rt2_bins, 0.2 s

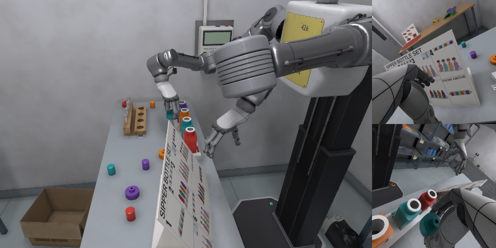R 553 -179 176, 1 0 -100, -37 93 -1, 44, tips 14 20 134, 26 80 136, 6 81 135, -11 46 60. L 403 139 207, 0 0 -100, -94 -34 0, 104, tips 9 10 133, 25 -112 135, 6 -113 135, -11 -113 131. Base. Camera 623 790 696, -12 -85 -51, -99 14 1

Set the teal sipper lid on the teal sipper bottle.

0 91 132 138 127 128 178 182 128 128 128 128 128 128 128 128 128 128 128 128 128 128 128 128 128 128 0 128 128 128 128 128 128 128 128 128 128 128 128 128 128 128
